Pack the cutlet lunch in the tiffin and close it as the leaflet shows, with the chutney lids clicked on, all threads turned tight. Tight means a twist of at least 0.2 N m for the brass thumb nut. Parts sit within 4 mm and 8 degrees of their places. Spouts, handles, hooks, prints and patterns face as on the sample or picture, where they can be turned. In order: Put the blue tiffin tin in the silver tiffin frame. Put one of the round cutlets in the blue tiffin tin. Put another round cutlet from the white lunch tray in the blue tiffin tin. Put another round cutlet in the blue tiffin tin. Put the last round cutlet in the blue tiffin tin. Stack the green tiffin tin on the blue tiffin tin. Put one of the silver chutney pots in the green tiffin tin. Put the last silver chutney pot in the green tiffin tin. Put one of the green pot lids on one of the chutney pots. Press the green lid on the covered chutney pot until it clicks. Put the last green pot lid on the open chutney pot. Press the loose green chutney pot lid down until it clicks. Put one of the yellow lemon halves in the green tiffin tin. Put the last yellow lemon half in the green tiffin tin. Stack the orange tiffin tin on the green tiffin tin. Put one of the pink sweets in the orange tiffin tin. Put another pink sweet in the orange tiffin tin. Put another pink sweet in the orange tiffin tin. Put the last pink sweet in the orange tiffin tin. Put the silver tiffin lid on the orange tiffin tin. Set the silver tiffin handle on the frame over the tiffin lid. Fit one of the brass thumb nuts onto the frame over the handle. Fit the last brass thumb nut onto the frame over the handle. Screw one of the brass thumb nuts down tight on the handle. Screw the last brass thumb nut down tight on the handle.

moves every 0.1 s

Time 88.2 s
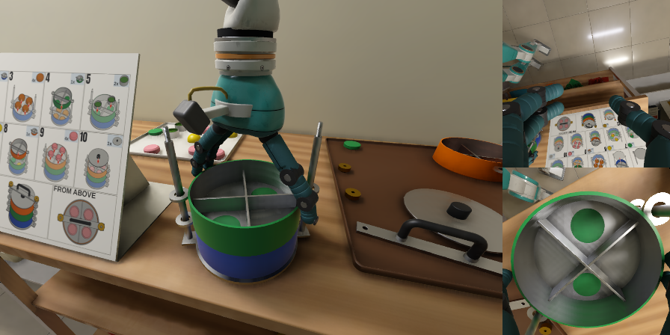C531 R497541302499600499420499560126t500410636i512589637m488589637e570465316 L382480247500600500413500549051t500535646i512466647m488466646e387427172 E470530

R500470500500498500500e502480498
R500462500500498500500t500504503i500494504m500495504
R501455502500497500500t500512508i500487509m500487509
R505452506501496499500i500487508m500486508
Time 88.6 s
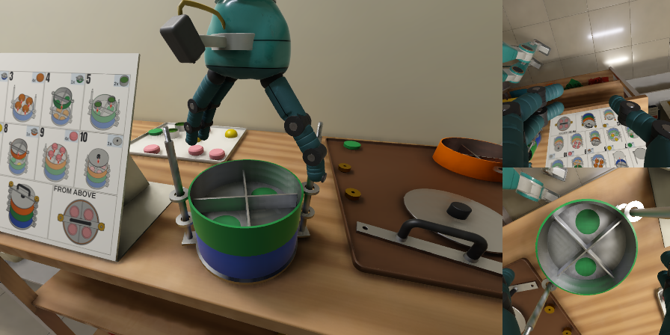C531 R498526303499600500418499557126t500414639i512585640m488585640e572456315 L382480247500600500413500549051t500535646i512466647m488466646e387427172 E470530

R514459516501495499500t500512507i500486506m500485506
R524472526500494499500t500510504i500485503m500485503
R531489533500495500500t500509502m500490501
R534502537500496500500i500487500m500487500
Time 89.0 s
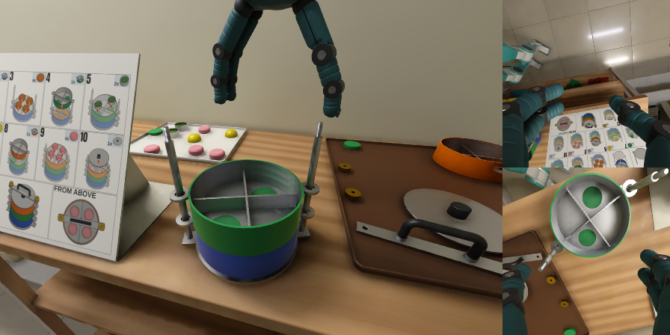C531 R507513313499600501414499551122t500428646i512567647m488567647e582450311 L382480247500600500413500549051t500535646i512466647m488466646e387427172 E470530

R534510538501496499500t500504500i500489500m500488500e529502491
R534512538501496499500t500507500i500489500m500488500e525502491
R534512537501496499500t500510500i500488500m500488500e523503491
R535513537501497499500t500510500i500488500m500488500
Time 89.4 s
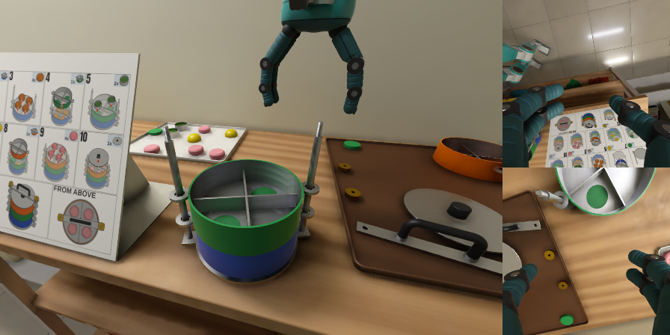C531 R522518329500600501411499545100t500436646i512554647m488553647e594452307 L382480247500600500413500549051t500535646i512466647m488466646e387427172 E470530

R535512537501497500500t500509499i500488500m500488500
R535513537501496500500t500509499i500488500m500488500
R534512537501496500500t500509500i500488500m500488500
R534512537501496499500t500510500i500495500m500495500
